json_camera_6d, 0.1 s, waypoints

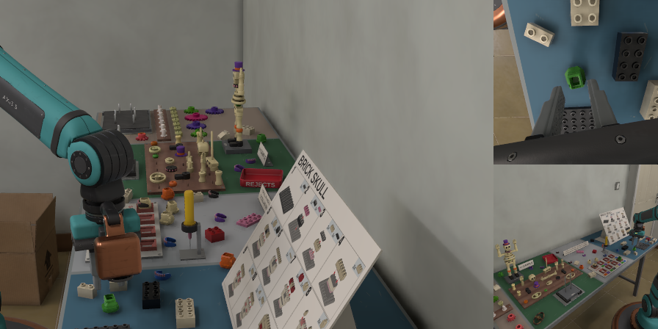R -241 201 1212, -1 95 32, 94 -11 33, 29. Base. Camera 641, 0 -95 -32
{"arm": {"position": [-0.241, 0.201, 1.212], "rotation": [-0.351, -0.301, 0.887, 0.936, -0.105, 0.335], "gripper": 0.029}, "base": [0.000, 0.000, 0.000]}

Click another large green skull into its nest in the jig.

{"arm": {"position": [-0.241, 0.217, 1.218], "rotation": [-0.357, -0.298, 0.885, 0.934, -0.107, 0.341], "gripper": 0.029}, "base": [0.000, 0.000, 0.000]}
